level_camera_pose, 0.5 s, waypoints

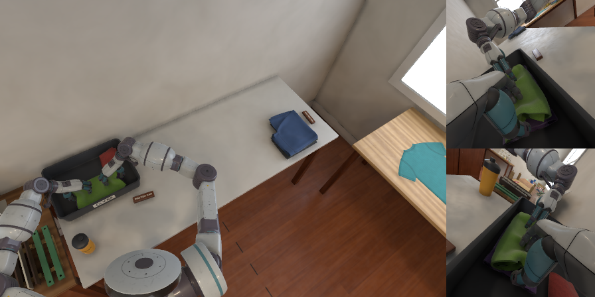R -502 1497 728, -6 100 -4, -83 -7 -55, 65, tips 21 17 153, 30 106 153, 6 100 154. L -659 1495 622, 5 100 4, -83 7 -55, 61, tips 21 -17 153, 30 -98 154, 6 -98 154. Base. Camera 1546, 7 84 54, 100 -8 0
R375874432494600496417493445065t500500500i500500500m500500500 L335874406505600504417507445061t500500500i500500500m500500500 B500500500

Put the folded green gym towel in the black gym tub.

R378874434494600496417493445061i500492502m500499500 L332874403m500499499
